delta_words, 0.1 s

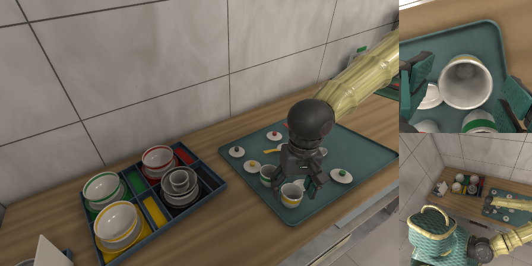R 203 491 366, 0 100 0, -100 0 6, 78. Base. Camera 559, -6 59 80, 99 11 0

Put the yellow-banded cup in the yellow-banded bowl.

R right 1 near 1 close 40 B500500500
